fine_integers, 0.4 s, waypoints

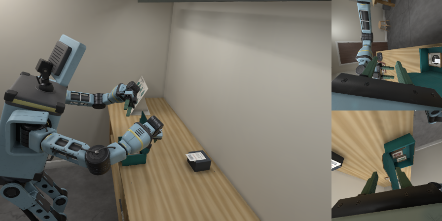R 601 -212 1079, 11 58 -80, -98 20 1, 50. L 501 -36 1185, -34 -84 -42, 31 31 -90, 50. Base. Camera 262 -1230 1754, 35 84 -41, 94 -33 10
60108,-21215,107857,-16389,20200,5557,5025,50090,-3605,118463,-7040,-24525,16304,5024,0,0,0

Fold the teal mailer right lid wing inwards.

60118,-21206,107827,-16390,20204,5559,5025,52365,250,120318,-267,-21980,15768,5023,9,0,1
